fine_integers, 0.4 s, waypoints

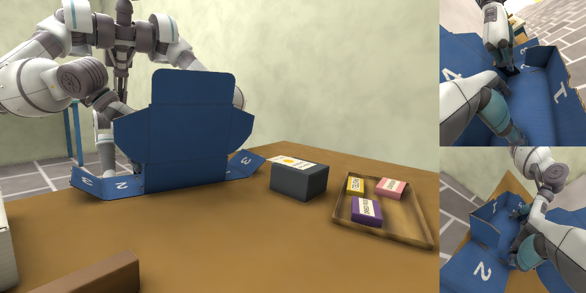R 750 -112 63, 27 -1 -96, 5 100 0, 0, tips 21 50 152, 25 68 155, 9 55 79. L 750 19 20, 1 -1 -100, -42 91 -1, 75, tips 20 8 153, 22 -119 156, 9 -55 80. Base. Camera 1387 -275 276, -82 52 -24, 53 85 4
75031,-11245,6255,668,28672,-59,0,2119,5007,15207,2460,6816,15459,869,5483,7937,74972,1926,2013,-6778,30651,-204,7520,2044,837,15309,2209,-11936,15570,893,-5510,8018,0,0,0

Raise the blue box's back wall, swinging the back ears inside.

75118,-11196,5285,583,28741,-21,0,2342,6133,14800,2662,5532,14983,868,5558,7899,75071,2060,830,-6832,30614,-401,5990,2126,256,15389,2087,-11850,15558,893,-5510,8218,18,-16,3
